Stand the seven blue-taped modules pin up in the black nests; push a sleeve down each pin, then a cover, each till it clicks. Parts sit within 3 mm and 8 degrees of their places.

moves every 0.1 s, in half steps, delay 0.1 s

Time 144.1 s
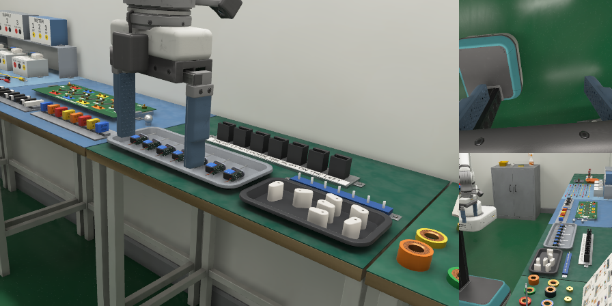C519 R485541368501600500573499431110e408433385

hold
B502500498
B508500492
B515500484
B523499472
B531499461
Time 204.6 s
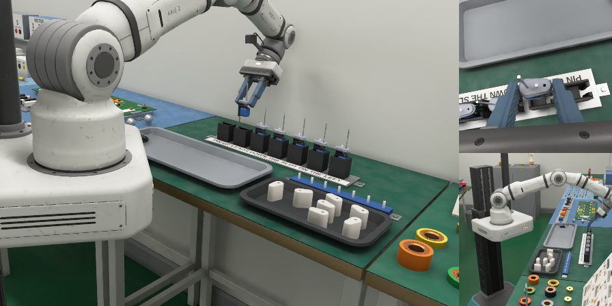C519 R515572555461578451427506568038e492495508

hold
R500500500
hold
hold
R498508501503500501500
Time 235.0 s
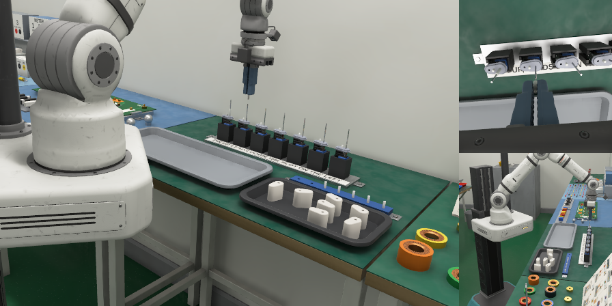C519 R517563555500600500578500438004e477455487

R499516498
R499518498
R500512500
R500510500
R500510500
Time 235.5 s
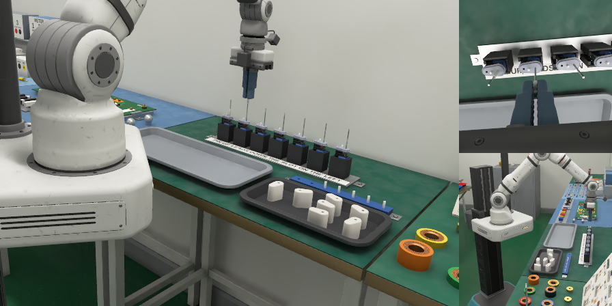C519 R517566555500600500578500438004e478456488

hold
hold
hold
R500510500
R500524500
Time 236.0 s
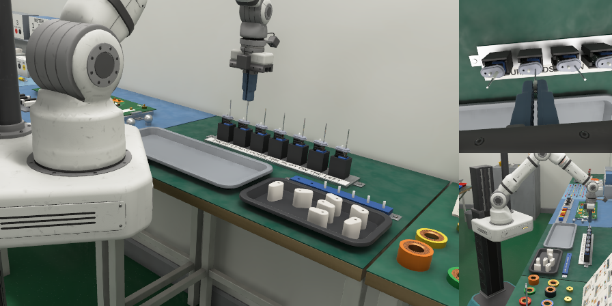C519 R517568555500600500578500438004e478457488

R499540498
R500544500
R499540498
R500530500
R500522500
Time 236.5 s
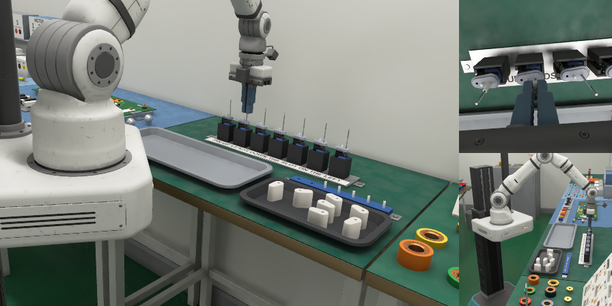C519 R517577555500600500578500438004e480460491

R500518500
R500512500
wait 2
R499506498
R499502498498500501510
R500500500498500501509
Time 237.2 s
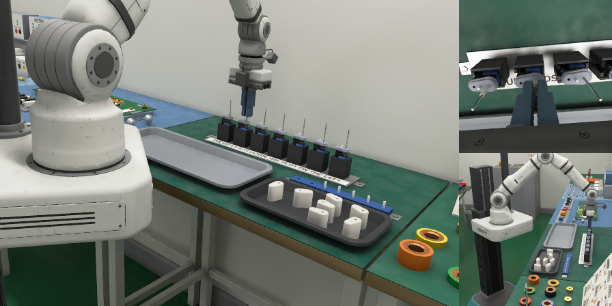C519 R517579555501600500578500438004e480462492

hold
hold
hold
hold
R500486500
R499472498
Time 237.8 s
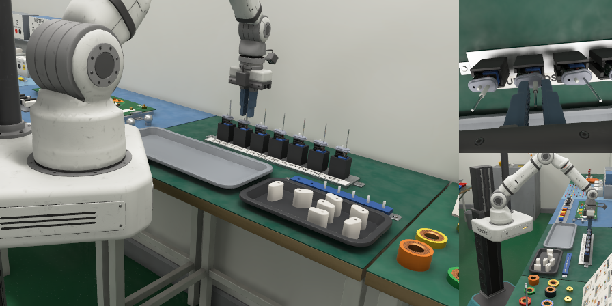C519 R517579555500600500578500438013e481462492

R499444498
R504426491
R523422467
R542436434
R558462410
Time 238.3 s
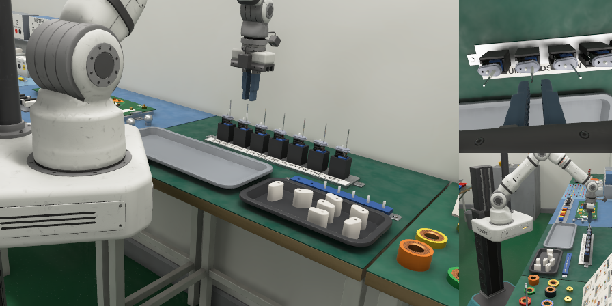C519 R518565552500600500578500438013e478455486

R563482401
R563496398500500500500
R564500400
R566506399
R564514400
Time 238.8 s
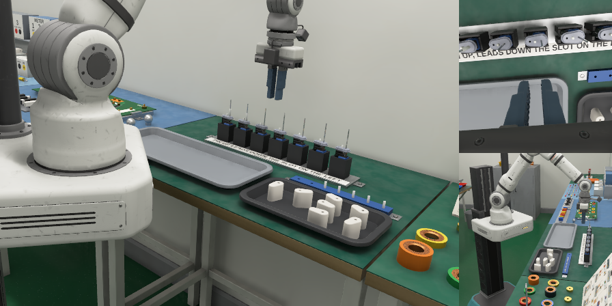C519 R534560528500600500578500438013e483448471

R561528402
R561540406
R559550407
R558554410
R555560412
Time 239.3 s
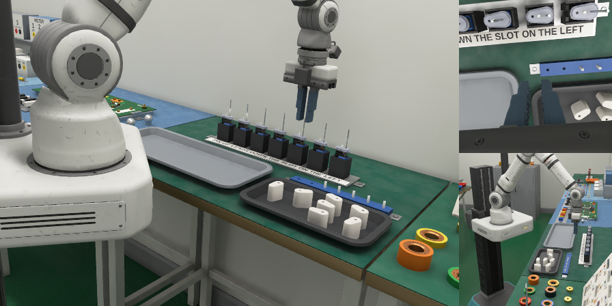C519 R550568503500600500578500438013e492448462

R552566420
R539574441
R522576465
R509560486
R502540495
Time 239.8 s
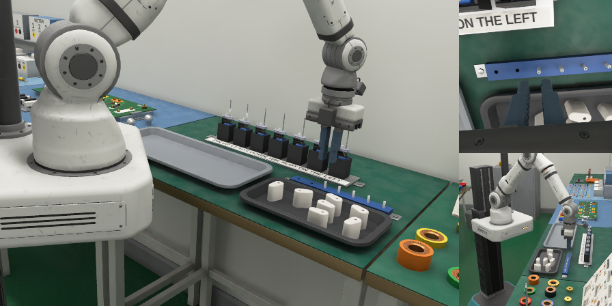C519 R561585486500600500578500438013e506457459

R500518500
hold
hold
hold
R500510500
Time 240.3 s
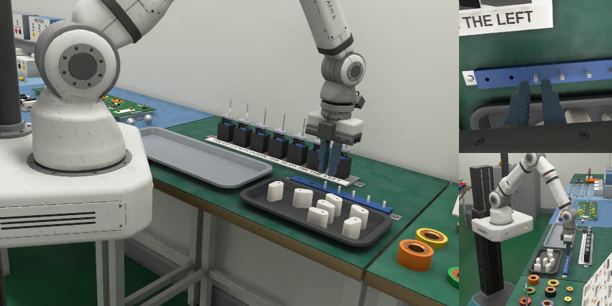C519 R561591486500600500578500438013e509460460

R500520500
R500528500
R500526500
R499522498
R500516500
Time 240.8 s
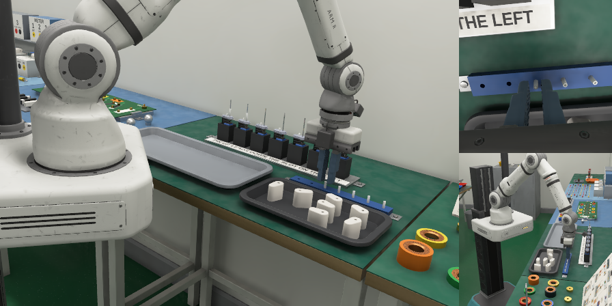C519 R561596486500600500578500438013e511462461

hold
hold
hold
R500500500500500500487
hold
hold
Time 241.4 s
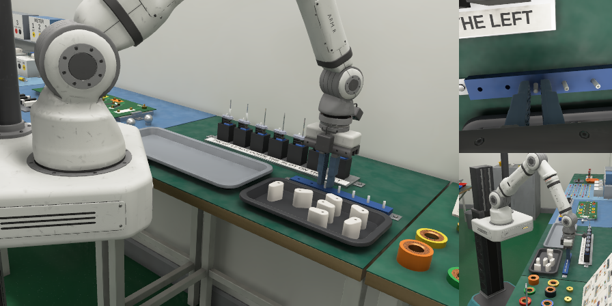C519 R561598486500600500578500438007e512464461

hold
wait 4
R499486498
R500470500
R498440501
R494418510
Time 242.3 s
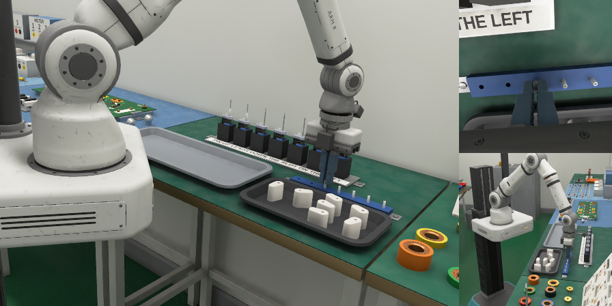C519 R561595486500600500578500438004e511462461

R481408533
R467414561
R456430583
R450442593
R447454596
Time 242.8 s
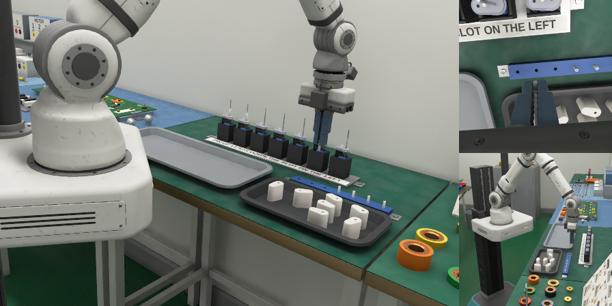C519 R555575496501600500578499438004e498452461

R446458599
R446462602
R446464602
R444472603
R444482603
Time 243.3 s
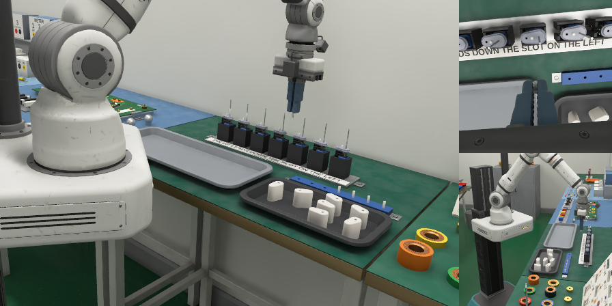C519 R542564521501600499578499438004e488449470

R448492598
R454500588
R467508561
R481514533
R492510511
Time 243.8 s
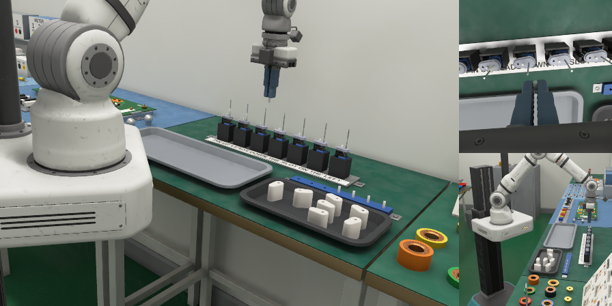C519 R529562544500600499578499438004e483454481

hold
hold
hold
R502506499
R501514497
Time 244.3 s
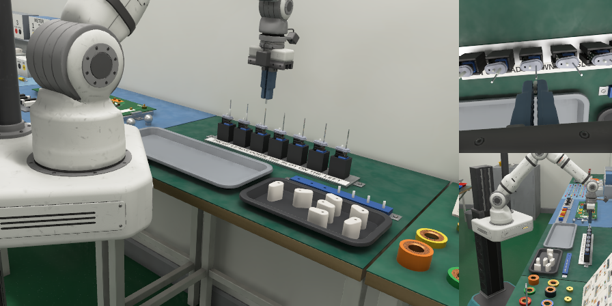C519 R528564546500600500578500438004e483454482

R499516498
R500512500
R500510500
R500510500
hold
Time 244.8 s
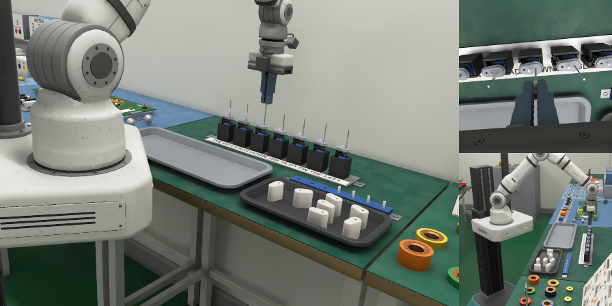C519 R529567545500600500578500438004e484456483

hold
hold
R500512500
R500524500
R499538498
R500544500
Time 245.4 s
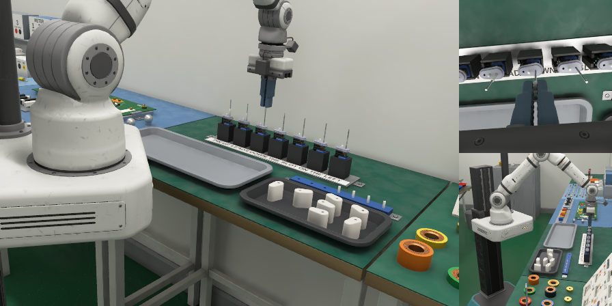C519 R529570545500600500578500438004e484457484

R500540500
R500530500
R500522500
R499518498
R500512500
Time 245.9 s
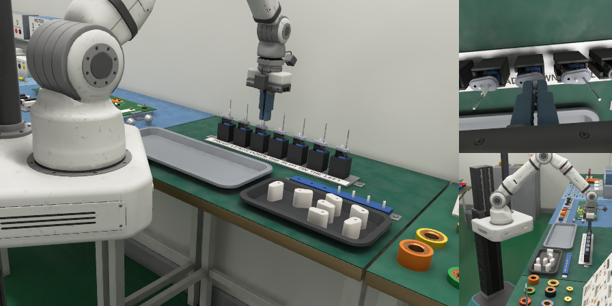C519 R529579545500600500578500438004e487461487

hold
hold
R500506500
R500502500500500500510
R500500500500500500509
hold
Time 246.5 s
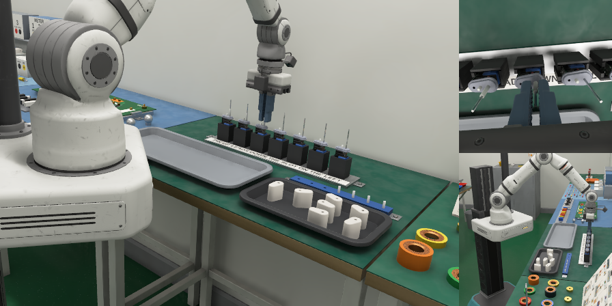C519 R529579545500600500578500438011e487461487

R499498498
hold
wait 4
R500486500
R500470500
R502442499
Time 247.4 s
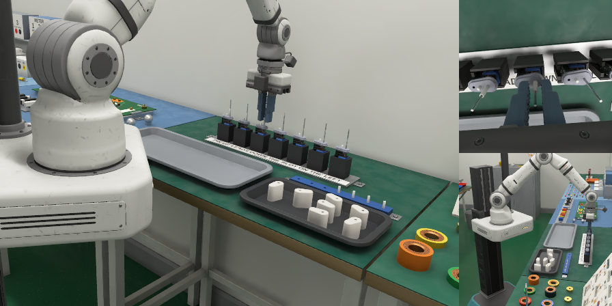C519 R529578545500600500578500438013e486461487

R505422493
R521420466
R537436437
R553466413
R558492401
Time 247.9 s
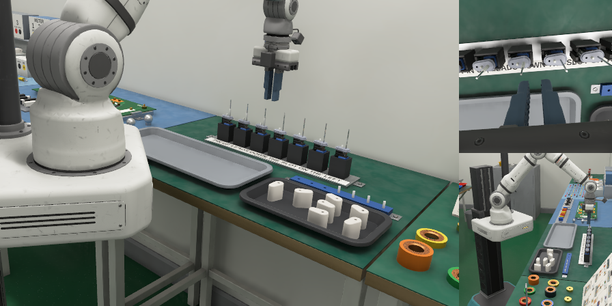C519 R532562539500600500578500438013e484452478

R560522400
R557540404
R555554407
R555556407
R555556407
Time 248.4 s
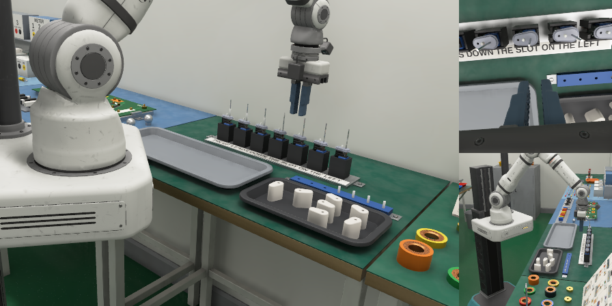C519 R547567515500600500578500438013e492450468

R556556409
R554558410
R552556411
R549552417
R543548427
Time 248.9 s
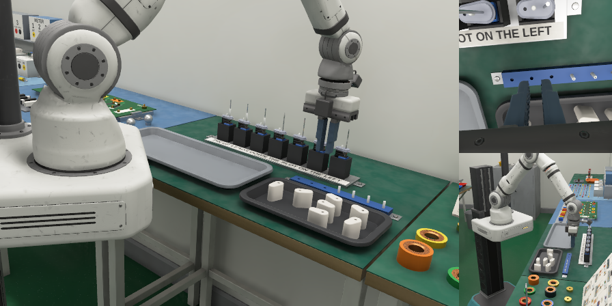C519 R561582492500600500578500438013e504456461

R531538452
R515528474
R504512491
R500504496
hold
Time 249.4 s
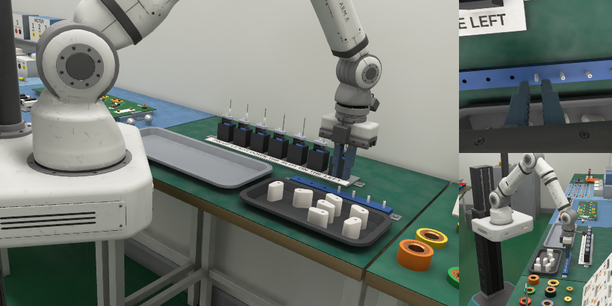C519 R568591480500600500578500438013e512461457

hold
hold
R500510500
R500520500
R500528500
R500526500
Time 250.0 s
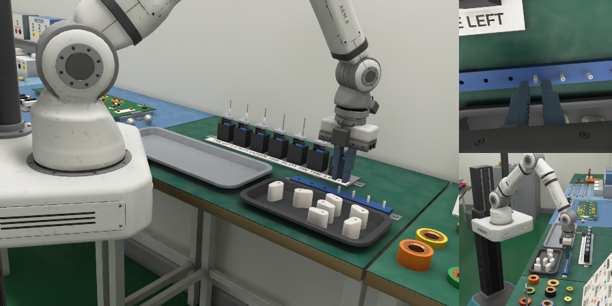C519 R568592480500600500578500438013e513462457

R500522500
R500516500
hold
hold
hold
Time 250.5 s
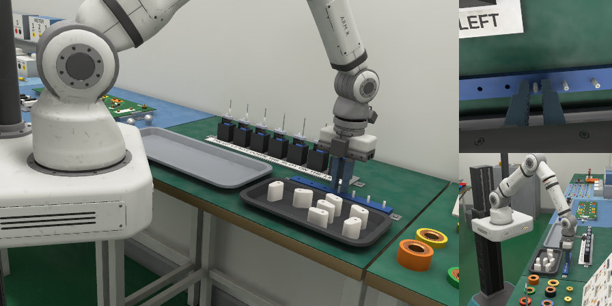C519 R568598480500600500578500438013e515465458

R500500500500500500487
R500502500
hold
hold
hold
hold
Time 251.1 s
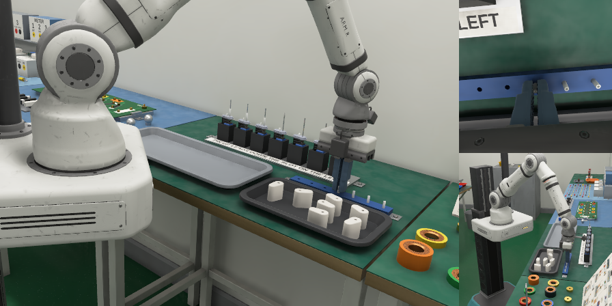C519 R568598480500600500578500438004e515466458

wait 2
R500484500
R499464503
R492434515
R483416532
R469414557
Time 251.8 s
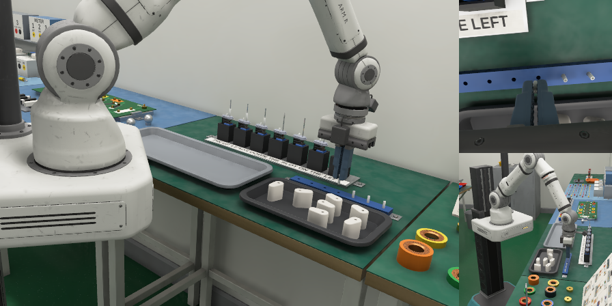C519 R567591481501600500578499438004e512462457

R460424578
R456436592
R453440595
R452444596
R453446598
